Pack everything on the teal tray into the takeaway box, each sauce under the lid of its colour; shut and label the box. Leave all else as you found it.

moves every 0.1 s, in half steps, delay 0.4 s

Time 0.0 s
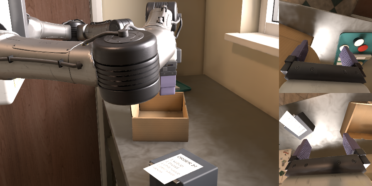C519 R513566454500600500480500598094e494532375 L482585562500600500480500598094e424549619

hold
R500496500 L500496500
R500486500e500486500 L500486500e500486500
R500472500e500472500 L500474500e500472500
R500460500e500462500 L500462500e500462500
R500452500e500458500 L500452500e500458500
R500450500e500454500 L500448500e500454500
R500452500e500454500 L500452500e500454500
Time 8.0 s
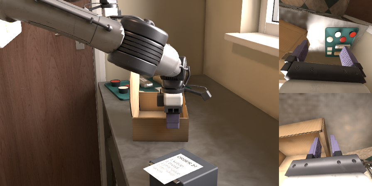C519 R523605483500600500494500400025e498531411 L469549579500600500480500598094e402508626

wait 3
R482500497500516500500
R464500494500532500500e498498480
R458500492500536500500e497500479
R457500495500536500500
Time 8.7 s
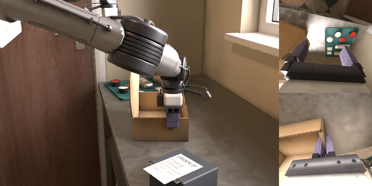C519 R523605483500600500493500400009e498531411 L469549579500600500480500598094e402508626

R458500499501536502500
R459500501500536500500
R458500504500536500500
R458500508501536502500
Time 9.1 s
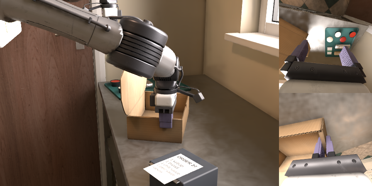C519 R517605482501600500475500403009e497531408 L469549579500600500480500598094e402507626

R460500512501538502500
R462500514500536500500
R463500515500536500500
R465500519501536502500
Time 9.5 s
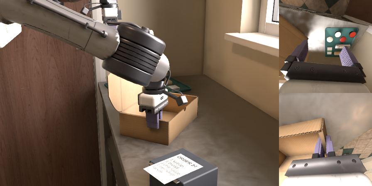C519 R508605482501600500449500414009e496534405 L469549579500600500480500598094e402508626

R467500522501536502500
R468500524500536500500
R469500526500536500500
R472500528501536502500
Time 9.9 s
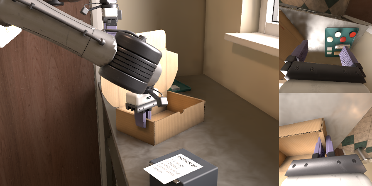C519 R499605485501600500426500432009e494538406 L469549579500600500480500598094e402508626

R476500530501536502500
R477500532500536500500
R478500534500538500500e492514530
R483500534500536500500
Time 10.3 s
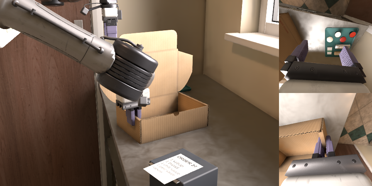C519 R492605490501600500410500456009e492543411 L469549579500600500480500598094e402508626

R486500536501536502500
R489500537501536502500
R492500537500536500500
R495500538502536499500
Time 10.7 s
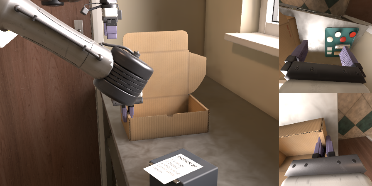C519 R487605497500600499401500483009e490547417 L469549579500600500480500598094e402508626

R497500539502538499500
R499500538500538500500
R503500540502536499500
R506500538502536499500
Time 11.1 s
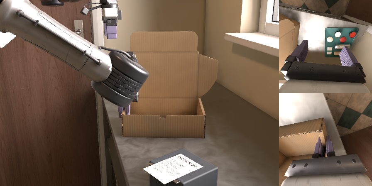C519 R485605506500600499401500511009e487550425 L469549579500600500480500598094e402508626

R510500536500536500500
R512500537500536500500
R517500536502536499500
R519500535502536499500
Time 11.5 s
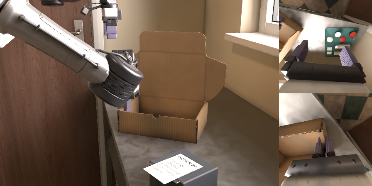C519 R485605514500600500408500539009e484553433 L469549579500600500480500598094e402508626

R521500532502536499500
R523500531502536499500e494492534
R526500531502538499500
R529500529502536499500
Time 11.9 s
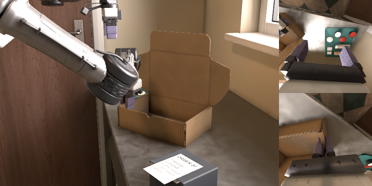C519 R488605522500600499423500563009e481554441 L469549579500600500480500598094e402508626

R531500526500536500500
R533500525499536498500
R536500521501538497500
R538500517502538499500
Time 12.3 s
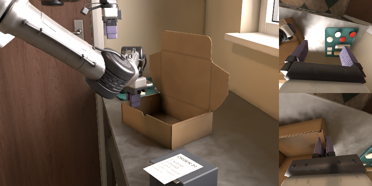C519 R493605529500600500444500583009e479553449 L469549579500600500480500598094e402507626

R540500516502536499500
R537500515501534497500
R521500508499520498500
R507500503500506500500
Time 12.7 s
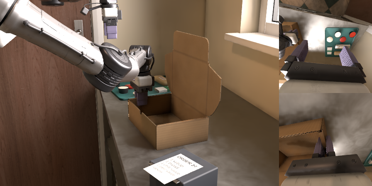C519 R500605535500600500469500595009e477551457 L469549579500600500480500598094e402507626

hold
hold
R500500500499500498521
hold
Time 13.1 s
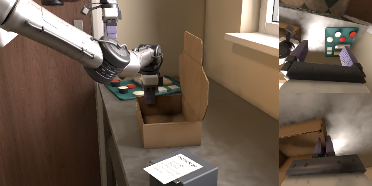C519 R507605537500600500492500600009e476548463 L469549579500600500480500598094e402507626

hold
hold
hold
hold
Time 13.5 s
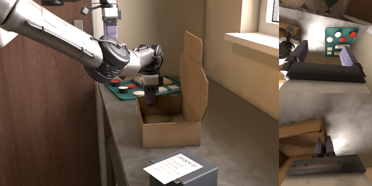C519 R507605537500600500492500600009e476547463 L469549579500600500480500598094e402507626

R500492500
R500454496
R501418486e533484466
R506428452
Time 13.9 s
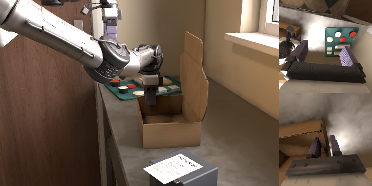C519 R507605537500600499492501600030e476547463 L469549579500600500480500598094e402507626

R508458416
R507480394
R506490389501500502500
R509492390
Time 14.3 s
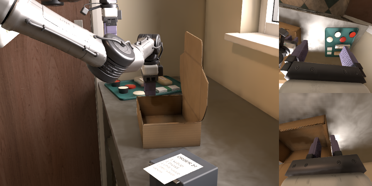C519 R507594535501600500492500600030e480546459 L469549579500600500480500598094e402508626

R509490390e511508393
R507490391e508502395
R507492391e502500397
R506492389
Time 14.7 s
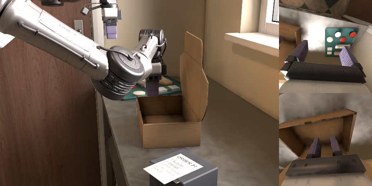C519 R509589513501600501492499600030e485550437 L469549579500600500480500598094e402508626

R507490391
R507490391
R508490393
R508490393
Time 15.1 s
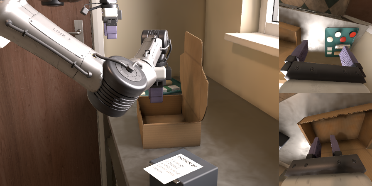C519 R511587489500600501492499600030e487552414 L469549579500600500480500598094e402508626

R508490393
R507490391
R507492391e468464410
R508490393
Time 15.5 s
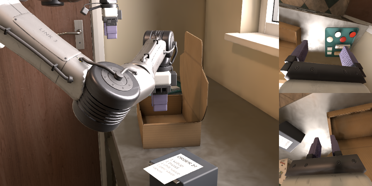C519 R512584465500600501492499600030e483550392 L469549579500600500480500598094e402508626

R509490402
R504494440
R500498481
hold
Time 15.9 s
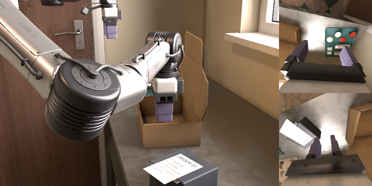C519 R514582441500600500492500600030e476544371 L469549579500600500480500598094e402508626

hold
B500500499
B500502492
B500505479
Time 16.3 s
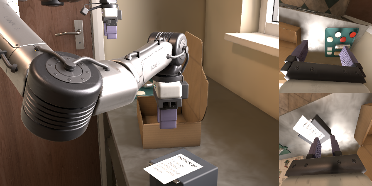C519 R514581430500600501492499600030e471539361 L469549579500600500480500598094e402507626

B500508464
B500511451
B499514440
B498515433
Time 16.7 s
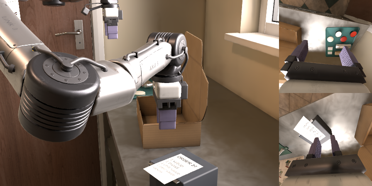C519 R514581429500600500493500600030e470539360 L470549579500600500481500598094e404507626

B498516430
B497516430
B496515433
B496513440
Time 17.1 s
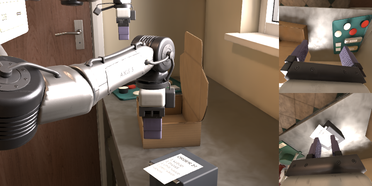C519 R504581414500600500510500599030e452539355 L485549569500600500497500600094e424507627

B496510450
B496507463
B498504477
hold
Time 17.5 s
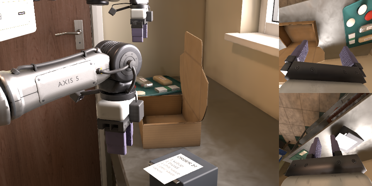C519 R486581399500600500531500595030e423539351 L500549554500600500518500598094e453507623

hold
hold
hold
hold
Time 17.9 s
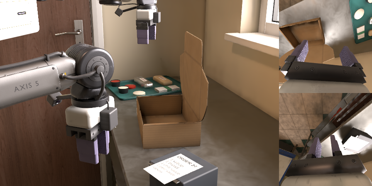C519 R476581392500600500540500592030e405539351 L505549545500600500528500596094e468507618

hold
L495528531500514500476
L490558562500528500500
L487568575500534500500
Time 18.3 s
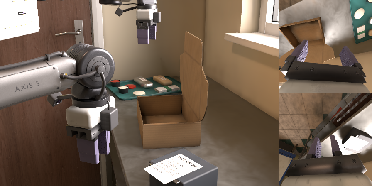C519 R476581392500600500540500592030e406539351 L505549545500600500528500596094e468507618

L487566573500534500500
L489566572500534500500
L489564572500534500500
L487564573500534500500
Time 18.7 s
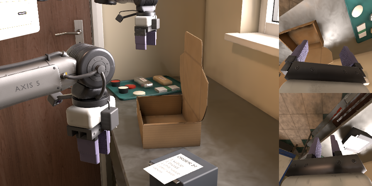C519 R476581392500600500540500592030e406539351 L504557554500600500541500591089e463507622

L487566573500534500500
L489566572501534497500
L489566572501534497500
L486566571500534500500
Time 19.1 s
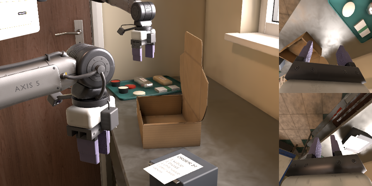C519 R476581392500600500540500592030e406539351 L502572570499600500563501577070e452503628

L486564571500534500500
L489564572500534500500
L489560567500530500500
L494538541502518499500
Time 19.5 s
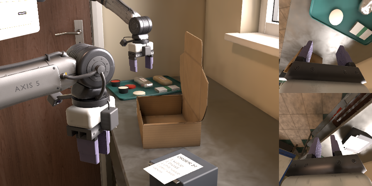C519 R476581392500600500540500592030e406539351 L499587586500600500581500558070e445500631

L498512513502506499500
L500500500
hold
L500504500
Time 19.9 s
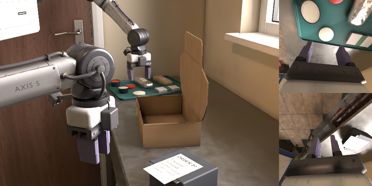C519 R476581392500600500540500592030e406539351 L497600601499600500593501538070e444500632

L500528500
L499552498
L499560498
L500556500
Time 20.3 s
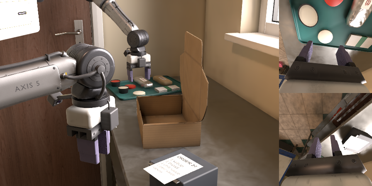C519 R476581392500600500540500592030e406539351 L497600601500600500593500537070e444500632

L500544500
L500532500
L498520501
hold
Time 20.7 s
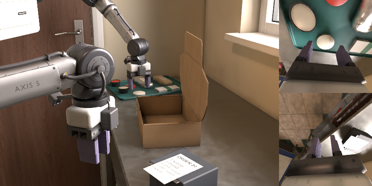C519 R476581392500600500540500592030e406539351 L497610601500600500593500537070e447506630

hold
L502498499500500500460
L502498499500500500460
L500500500500500500460
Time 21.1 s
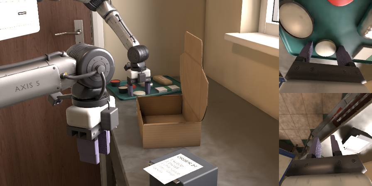C519 R476581392500600500540500592030e406539351 L496618601500600500593500537070e449510628

hold
L500500500500500500460
L500500500500500500460
L500494500500500500490
L497464502500500500490
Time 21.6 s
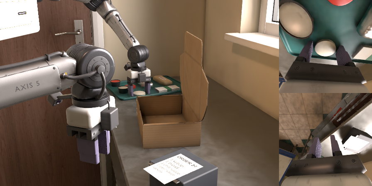C519 R476581392500600500540500592030e406539351 L497617601500600500593500537065e449510628

L490434503500500500490
L466436513
L442454520
L425468523
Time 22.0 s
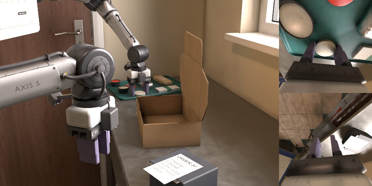C519 R476581392500600500540500592030e406539351 L497617601500600500593500537056e449510629

L427478522e459452513
L454488513e474472506
L486496504e488492503
Le500500500
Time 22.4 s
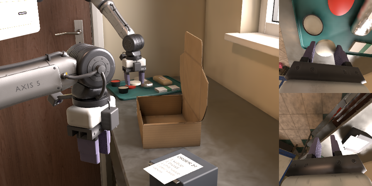C519 R476581393500600500540500592030e406539351 L490604604500600500593500537056e442499632

hold
L501502502497500499500
L495516508486500496500
L493526516476500491500
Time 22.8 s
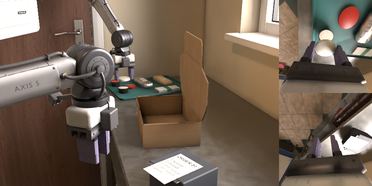C519 R476581393500600500540500592030e406539351 L479601607500600500593500537056e436492634

L492530518472500489500
L494530517475500489500
L497526511486500492500
L499518503
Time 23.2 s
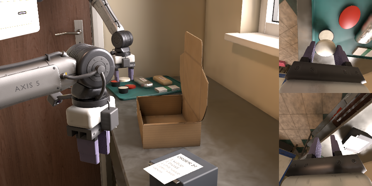C519 R476581392500600500540500592030e406539351 L479603608501600496593501537056e436492634

L502510492
L506504487503500501500
L505502488513500506500
L501502495522500510500
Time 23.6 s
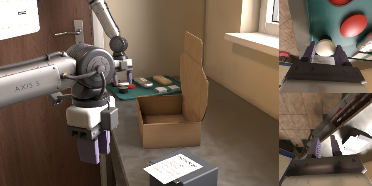C519 R476581393500600500540500592030e406539351 L478609611508597479593500537056e436493634

L501504497527500510500
L500504500525500511500
L501508502516500507500
L501516502
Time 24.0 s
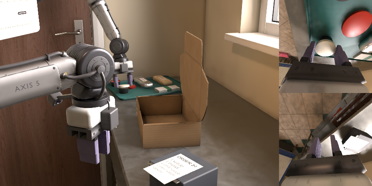C519 R476581392500600500540500592030e406539351 L479611609507598483593500537056e438495634

L498520501
L498520501
L498520501
hold
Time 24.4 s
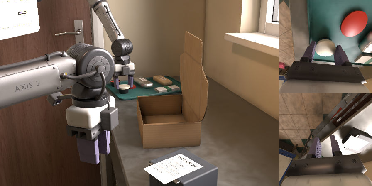C519 R476581392500600500540500592030e406539351 L479612609500600499593500537056e440498633

hold
L498516501
L498498501
L498474501
L498454501
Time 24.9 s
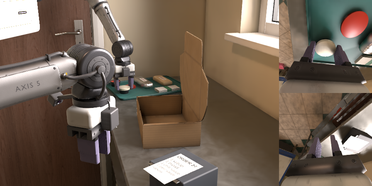C519 R476581393500600500540500592030e405539351 L479613609500600500593500537056e441499633

L501450502
L500468500500500500500
hold
hold
